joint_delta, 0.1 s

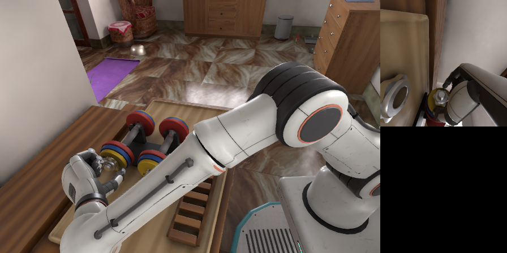R joints -16 41 86 -110 89 33, 730 -91 87, -21 -88 -43, 94 -30 17, 43, tips 21 22 176, 21 110 178, 9 61 106, -14 57 94, -30 55 85. Torso joints 362. Base. Camera 463 332 596, 2 -76 -65, -100 1 -4

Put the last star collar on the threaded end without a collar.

R488502478510516482499t500500500i500501500m500500500r500500500l500500500 B500500500
